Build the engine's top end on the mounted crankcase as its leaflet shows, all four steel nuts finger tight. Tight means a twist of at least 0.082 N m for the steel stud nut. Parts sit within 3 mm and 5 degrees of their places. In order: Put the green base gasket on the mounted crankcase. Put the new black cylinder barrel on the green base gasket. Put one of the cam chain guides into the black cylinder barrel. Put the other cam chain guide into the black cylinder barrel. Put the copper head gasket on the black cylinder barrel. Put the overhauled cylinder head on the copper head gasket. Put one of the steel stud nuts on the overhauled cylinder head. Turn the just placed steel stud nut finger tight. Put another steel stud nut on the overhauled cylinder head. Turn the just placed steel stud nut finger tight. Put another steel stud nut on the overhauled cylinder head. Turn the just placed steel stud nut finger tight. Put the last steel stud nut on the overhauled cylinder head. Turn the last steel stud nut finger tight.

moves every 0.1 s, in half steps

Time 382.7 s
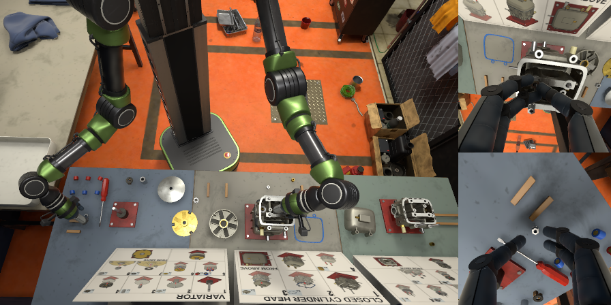C566 R371757299500600500426500567025t500478645i512520647m488520647e413697378 L557708291500600500400500499000t500511644i512491647m488505641e550655374

L504498501500556500500t500479489i500524487
L504496501500554500500
hold
hold
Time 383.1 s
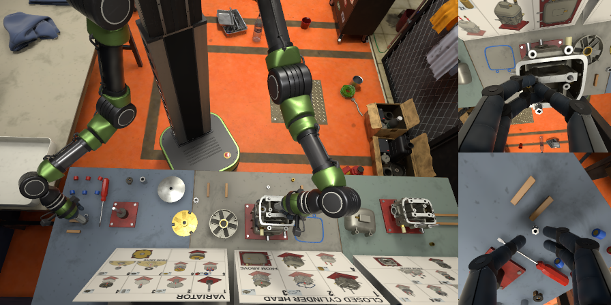C566 R371757299500600500426500567025t500478645i512520647m488520647e413697378 L557708291500600500403500524000t500508643i512493646m488507639e551646370

hold
hold
hold
L502502504t500483492i500524487m500504498
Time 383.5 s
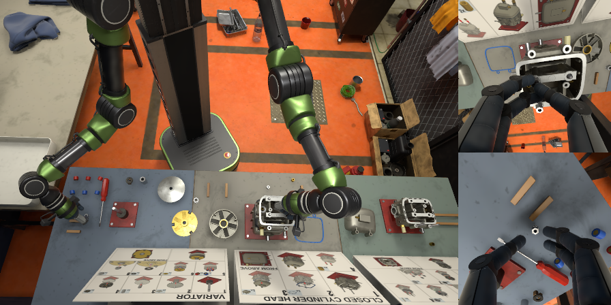C566 R371757299500600500426500567025t500478645i512520647m488520647e413697378 L557707291500600500404500526000t500507642i512491646m488507639e551645369

hold
hold
Li500526486
Lt500490495i500516492m500503498
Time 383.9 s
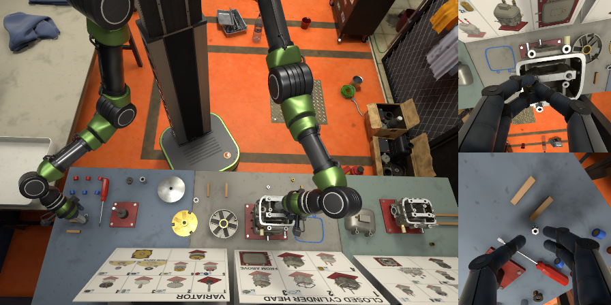C566 R371757299500600500426500567025t500478645i512520647m488520647e413697378 L557707291500600500404500526000t500508643i512492647m488507640e551645369

Lt500498499i500503499m500501500
Lt500501500i500498500m500499500
Lt500502500i500497500m500497500
Lt500503500i500496500m500495501
Lt500507501i500493500m500488503
L500504503t500508503i500492500m500481506
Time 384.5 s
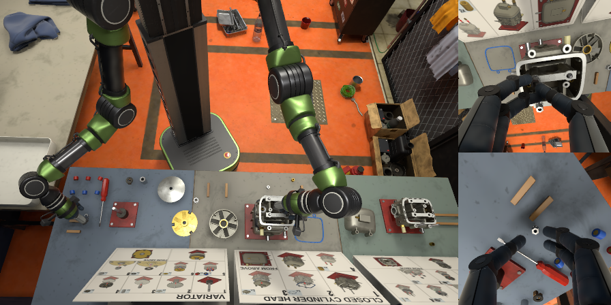C566 R371757299500600500426500567025t500478645i512520647m488520647e412697378 L557707291500600500404500526000t500510642i512487647m488506639e551646369

Lt500508503i500494500m500479507
Lt500506503i500498500m500485505
Lt500503501m500491503
hold
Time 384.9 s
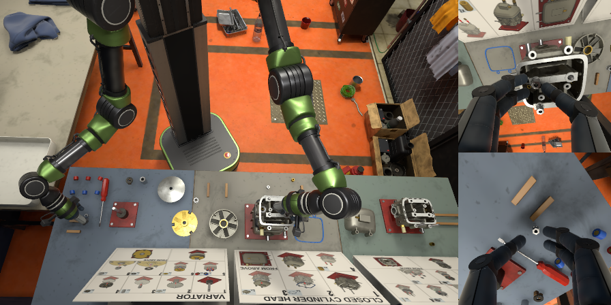C566 R371757299500600500426500567025t500478645i512520647m488520647e412697378 L557708290500600500403500526018t500519646i512481647m488485646e550646369

Lm500497501
L501498506500486500500m500498500
L499500504500448500500
L499502504500410500500
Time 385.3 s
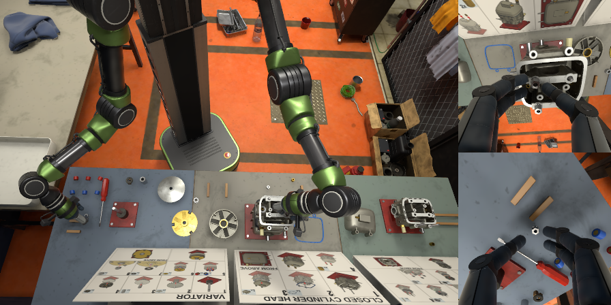C566 R371757299500600500426500567025t500478645i512520647m488520647e412697378 L557708291501600500401501516020t500519645i512482647m488482647e550649371

L496500505499386502500
L493498505497378500500
L493498505497376500500
L493498502497392500500
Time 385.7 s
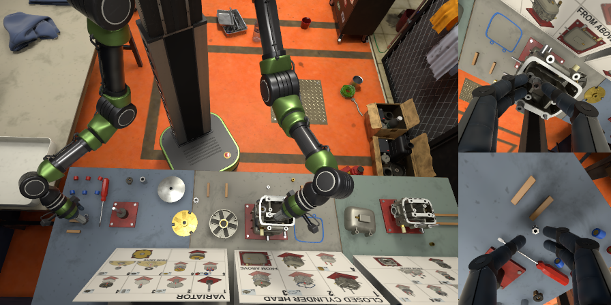C566 R371757299500600500426500567025t500478645i512520647m488520647e412697378 L556708291501600501414501449020t500519645i512482647m488482646e547666382

L496498502499430502500
hold
L500498503
hold
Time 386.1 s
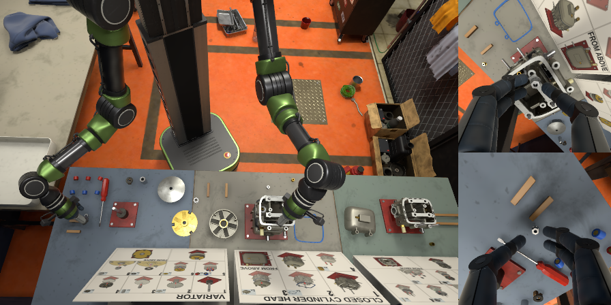C566 R371757299500600500426500567025t500478645i512520647m488520647e412697378 L556708290500600500434500425020t500519645i512482647m488482646e545671385

hold
hold
hold
L500498503498498499500t500495500i500506500m500505500
hold
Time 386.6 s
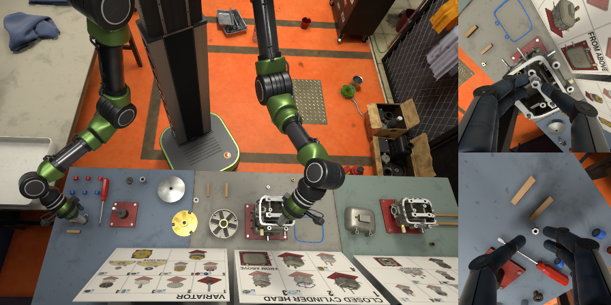C566 R371757299500600500426500567025t500478645i512520647m488520647e412697378 L555708291500600500434500425016t500517645i512484647m488484647e545671385

Lt500495500i500506500m500505500
Lt500495500i500506500m500505500
Lt500495500i500506500m500505500
L502498504500504500500t500501500i500506500m500505500
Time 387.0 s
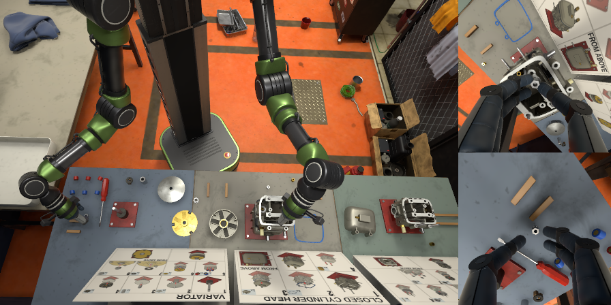C566 R371757299500600500426500567025t500478645i512520647m488520647e412697378 L555708290501600500434500425006t500513646i512489648m488489647e545671386

L503498505500528500500t500501500i500501499m500505500
L503500505500556500500m500505500
L505500504499578502500t500497499i500504499m500501500
L505498504500580503500t500488495i500512496m500506497
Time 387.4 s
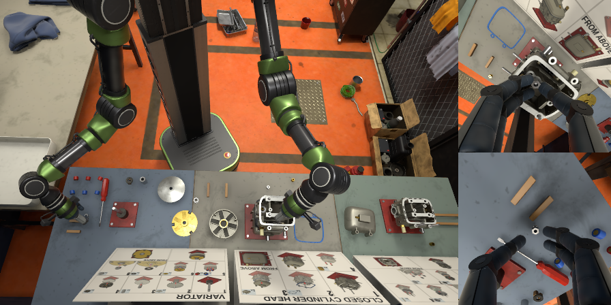C566 R371757299500600500426500567025t500478645i512520647m488520647e412697378 L556708291501600500413501450004t500513646i512491647m488494647e547668383

L503498503500558503500t500479489i500518492m500513492
Lt500474485i500523488m500518490
L502500504500510500500m500513493
Lt500481490i500523488
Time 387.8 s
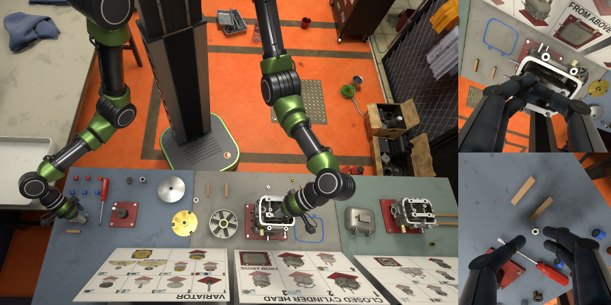C566 R371757299500600500426500567025t500478645i512520647m488520647e412697378 L556707291500600499405500468000t500506642i512492647m488502642e549663379

Li500524487
hold
L502500504500500500500
hold
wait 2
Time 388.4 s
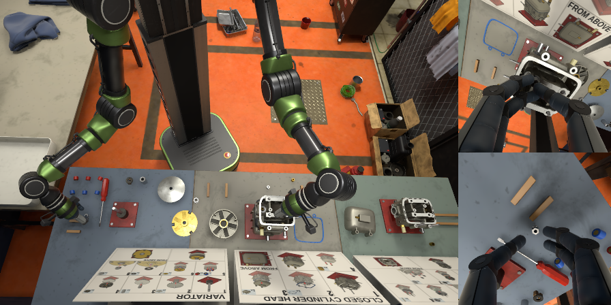C566 R371757299500600500426500567025t500478645i512520647m488520647e413697378 L556707291500600499405499468000t500507642i512491648m488502642e549662379

Lt500489495i500516492m500506497
Lt500498499i500503499m500501500
Lt500501500i500499500m500499500
Lt500503500i500498500m500498500
Lt500504500i500497499m500497499
Lt500507501i500493499m500490501
Lt500512503i500491499m500486503
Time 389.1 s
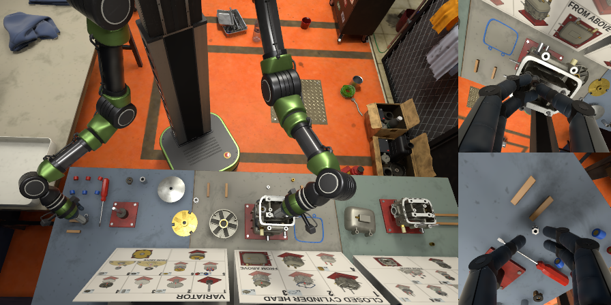C566 R371757299500600500426500567025t500478645i512520647m488520647e412697378 L556707291500600500405500468003t500512642i512486648m488497642e549662379

Lt500514503i500494499m500487503
Lt500508503i500498500m500490503
L500496503t500500501
Li500501500
